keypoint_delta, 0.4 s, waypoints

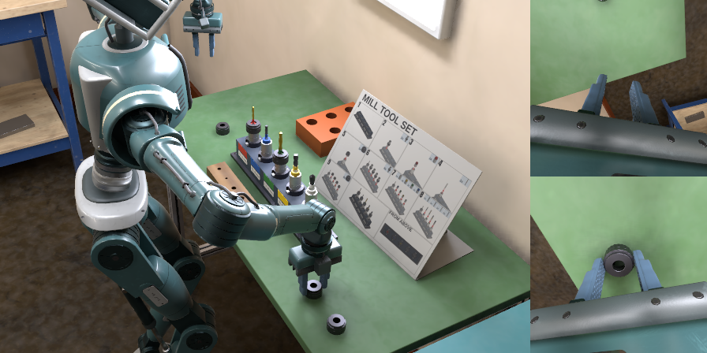R 110 1171 1102, 0 100 0, 91 0 42, 41. L -185 987 1893, -1 100 0, -100 -1 9, 34. Base. Camera 2014, 0 61 79, 100 0 0

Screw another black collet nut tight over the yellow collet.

R474422569525500488478500513 L500500500500500499500500499
